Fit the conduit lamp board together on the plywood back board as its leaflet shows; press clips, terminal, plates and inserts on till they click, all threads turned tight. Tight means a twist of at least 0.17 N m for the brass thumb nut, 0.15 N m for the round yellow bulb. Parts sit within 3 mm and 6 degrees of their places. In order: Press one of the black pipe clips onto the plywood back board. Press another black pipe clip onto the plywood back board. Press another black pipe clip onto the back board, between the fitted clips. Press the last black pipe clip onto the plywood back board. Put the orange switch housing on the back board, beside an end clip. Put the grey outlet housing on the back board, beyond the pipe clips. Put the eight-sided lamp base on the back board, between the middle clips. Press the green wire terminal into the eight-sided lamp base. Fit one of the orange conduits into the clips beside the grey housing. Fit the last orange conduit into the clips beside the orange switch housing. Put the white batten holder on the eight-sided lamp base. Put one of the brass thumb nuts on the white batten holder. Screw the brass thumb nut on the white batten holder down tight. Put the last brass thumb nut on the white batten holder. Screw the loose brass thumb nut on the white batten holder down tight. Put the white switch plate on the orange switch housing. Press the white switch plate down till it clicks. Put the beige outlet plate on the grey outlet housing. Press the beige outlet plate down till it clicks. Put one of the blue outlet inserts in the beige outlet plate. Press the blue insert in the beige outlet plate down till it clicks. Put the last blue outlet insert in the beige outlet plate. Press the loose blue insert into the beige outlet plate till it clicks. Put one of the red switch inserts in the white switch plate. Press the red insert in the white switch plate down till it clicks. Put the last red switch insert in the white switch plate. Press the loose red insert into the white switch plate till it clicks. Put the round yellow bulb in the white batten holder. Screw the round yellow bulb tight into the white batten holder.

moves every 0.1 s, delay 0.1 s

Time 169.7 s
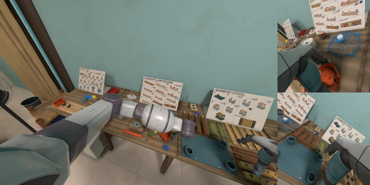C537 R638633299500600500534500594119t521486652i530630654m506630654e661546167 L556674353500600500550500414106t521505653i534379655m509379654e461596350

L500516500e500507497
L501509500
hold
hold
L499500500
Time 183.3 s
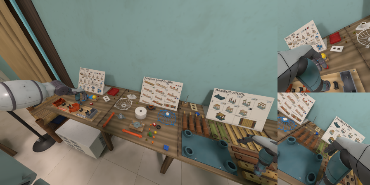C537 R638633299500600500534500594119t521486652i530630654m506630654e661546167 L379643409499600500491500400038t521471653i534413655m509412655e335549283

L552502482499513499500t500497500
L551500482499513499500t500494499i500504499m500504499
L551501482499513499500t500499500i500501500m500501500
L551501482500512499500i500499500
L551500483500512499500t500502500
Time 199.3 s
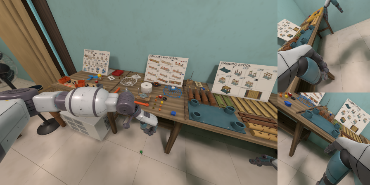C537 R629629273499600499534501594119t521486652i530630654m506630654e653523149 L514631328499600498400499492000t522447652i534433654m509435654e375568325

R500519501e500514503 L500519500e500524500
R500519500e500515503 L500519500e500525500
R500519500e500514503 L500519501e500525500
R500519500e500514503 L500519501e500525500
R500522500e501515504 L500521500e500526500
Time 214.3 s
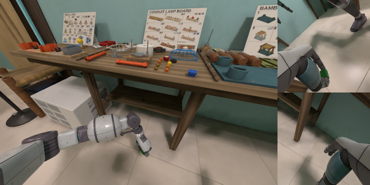C537 R621626249497600493534508594119t521486652i530630654m506630654e646496146 L509675317499600501429499571012t522465653i523418654m509445579e389612301

L510457470e497492506
L510457469e500494506
L509457469
L509457469
L509457469
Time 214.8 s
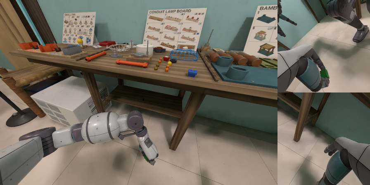C537 R621626249497600493534508594119t521486652i530630654m506630654e646496146 L513651300499600501429499571012t522465653i523418654m509445579e389609304

L509458470
L509460472
L507468477t503483495m500499500
L505477483
L502488491
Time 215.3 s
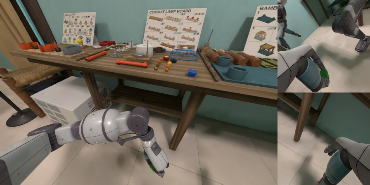C537 R621626249497600493534508594119t521486652i530630654m506630654e646496146 L517632286499600501429499571012t522464653i523418654m509445579e395608309

hold
hold
hold
hold
R500498500 L501498500
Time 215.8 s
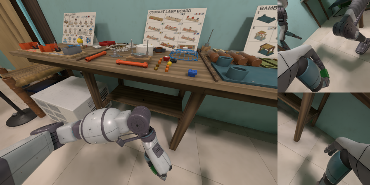C537 R621626249497600493534508594119t521486652i530630654m506630654e646496146 L518629284499600500429499571013t522464653i523418654m509444579e396608309

R500495500e499495500 L501495500e499496500
R500492500e500492499 L500492500e499493498
R500489500e500490499 L499489500e499490497
R500486500e500488498 L500486499e499488497
R500482500e499485497 L500482500e500484496
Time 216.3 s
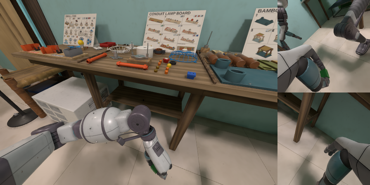C537 R621625250497600493534508594119t521486652i530630654m506630654e646496146 L518628285499600500429500571013t522464653i523418654m509444579e397608310

R500479500e499482496 L500479500e500480496
R500476500e499480496 L500476500e500478496
R500474500e498478495 L500474500e500477497
R500474500e498478495 L501474500501500499500e500476497
R500477500e500481496 L501477500e499477496
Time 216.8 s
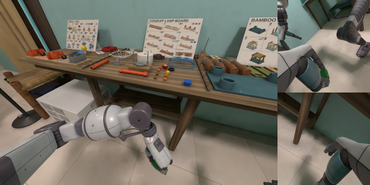C537 R622624253497600493534508594119t521486652i530630654m506630654e647498148 L519627288499600500429500571013t522464653i523418654m509444579e398610312

R500479500e501483496 L500478500e499477495
R500479500501500500500e501484495 L500479501e499477495
R500479500e501484495 L500479501e499476495
R500479500e501485496 L500479500e499476495
R500480500e502486496 L500480499e499477495
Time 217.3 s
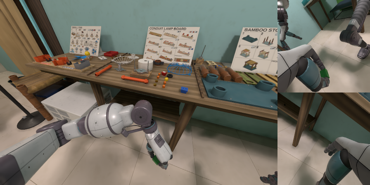C537 R624625258497600494534507594119t521486652i530630654m506630654e649501150 L521629293500600501429500571013t522464653i523418654m509444579e400610314

R500480500e501485496 L500480500e499477495
R500480500e501486496 L500480500e499477495
R500480501e502487496 L500481500e499477495
R500479501e501485496 L500480500e499477495
R501480500e501484496 L500479501e499477496
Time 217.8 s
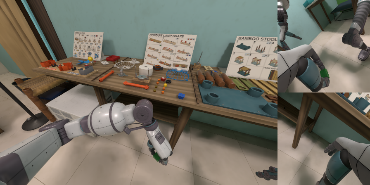C537 R625628262497600494534507594119t521486652i530630654m506630654e651506152 L523631297500600501429500571013t522464653i523418654m509444579e401609315

R500481500e501486496 L500480501e499477496
R500481500e501486496 L500481500e499478496
R500481500e501486497 L500481500e499478496
R500479500e500484497 L500479500e499478496
R500479500e500484496 L500479500e500478496
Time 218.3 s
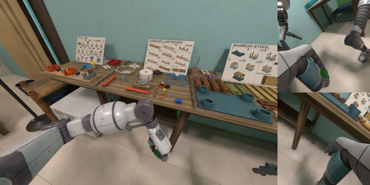C537 R627630266497600494534507594119t521486652i530630654m506630654e653511154 L524633301500600501429500571013t522464653i523418654m509444579e402610317

R500480500e501486497 L500480500e499478496
R500480500e500485497 L500480500e499478497
R500480500e500484497 L500480500e500479497
R500479500e500484497 L500479500e500479498
R500479500e500484497 L500479500e500479498
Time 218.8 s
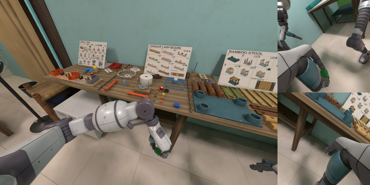C537 R628631269497600494534507594119t521486652i530630654m506630654e654514155 L525634304500600501429500571013t522464653i523418654m509444579e403610318

R500479500e500484498 L500479500e500480498
R500481500e500485498 L500481500e500480498
R500481500e500485498 L500481501e500480498
R500480500e500484498 L500480500e500480498
R500479500e500484498 L500479500e500480498
